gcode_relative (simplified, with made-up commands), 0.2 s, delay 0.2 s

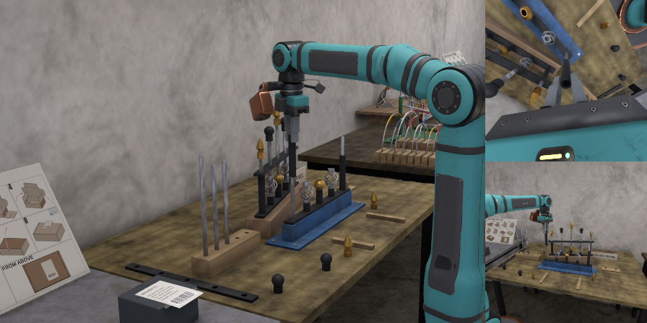R 583 -102 1068, 0 0 -100, -94 35 0, 19. Base. Camera -493 1232 1410, 67 -70 -23, -73 -68 -3

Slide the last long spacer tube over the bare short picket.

G91 G1 X-0.1 Y0.1 Z-33.6 A0.0 B0.0 C0.0 S0.3
